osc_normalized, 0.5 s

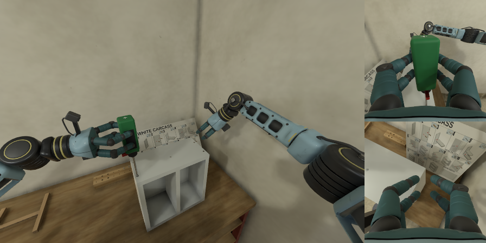R 690 -105 349, 35 51 -79, 83 -56 0, 20, tips 18 -18 131, 19 18 131, -19 18 131, -19 -19 131. L 486 154 464, 38 -93 -2, -93 -38 -2, 35, tips 20 24 129, 19 -27 131, -19 -26 131, -19 25 131. Base. Head -1 27. Camera 141 -2 682, 89 -1 -45, -1 -100 0

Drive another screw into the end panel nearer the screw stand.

[0.000, 0.000, 0.000, 0.000, 0.000, 0.000, 0.65, 0.000, 0.000, 0.000, 0.000, 0.000, 0.000, 0.000, 0.000, 0.000, 0.000, 0.000, 0.000, -0.001, 0.002, -0.010, 0.000, 0.000, 0.000, 0.64, 0.000, 0.000, 0.000, 0.000, 0.000, 0.000, 0.000, 0.000, 0.000, 0.000, 0.000, 0.000, 0.000, 0.000, 0.000, 0.000, 0.000]
